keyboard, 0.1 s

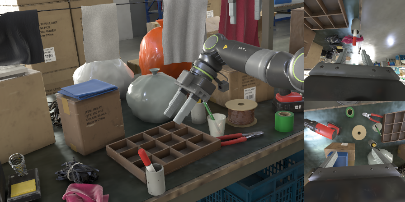R 327 147 1224, 0 100 0, -86 0 -51, 110. L 28 328 800, -63 73 -27, 40 0 -92, 45. Camera 1294, -3 33 94, 100 9 0

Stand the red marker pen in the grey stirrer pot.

L> r2
